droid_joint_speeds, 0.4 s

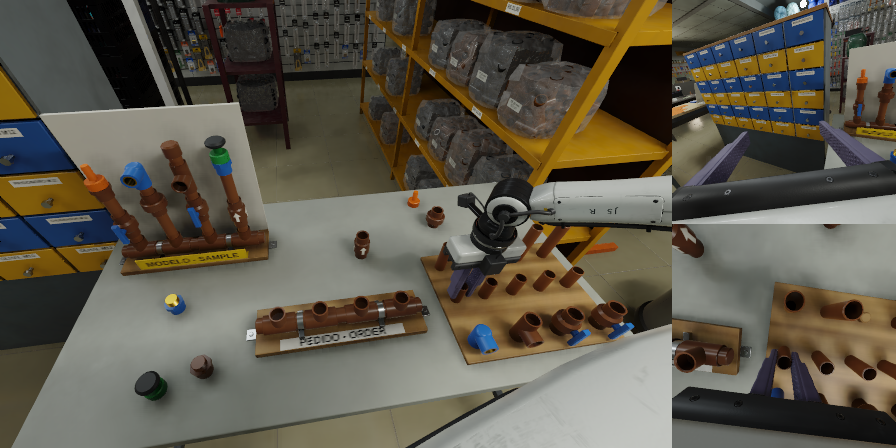R joints 87 81 -117 109 -101 62 47, 352 -427 47, 0 0 -100, -27 -96 0, 24. L joints -38 21 40 133 -141 29 1, 416 485 243, 96 20 -21, 21 -98 0, 128. Torso joints 395. Base. Head -24 45. Camera 144 -33 607, 65 -29 -71, -41 -91 0

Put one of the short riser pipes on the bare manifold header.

[0.02, 0.02, 0.02, 0.02, 0.01, 0.03, 0.00, 1.00, 0.00, 0.00, 0.00, 0.00, 0.00, 0.00, 0.00, 0.00, 0.000, 0.000, 0.000, 0.000, 0.00, 0.00]
